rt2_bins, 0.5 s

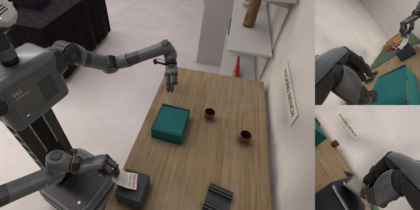R 520 -49 136, 65 16 -74, 56 55 61, 0, tips 17 38 122, 24 51 124, 6 52 123, -13 40 59. L 488 468 165, 34 -53 -78, -42 66 -63, 29, tips 17 -23 123, 25 -68 125, 6 -69 124, -13 -40 67. Base. Camera 871 -308 941, -35 60 -72, 86 50 0

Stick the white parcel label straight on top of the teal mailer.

0 136 185 167 128 128 126 255 128 128 128 128 129 128 128 127 128 128 130 126 171 139 113 182 176 115 204 128 125 128 128 129 128 128 130 128 128 128 128 128 128 128
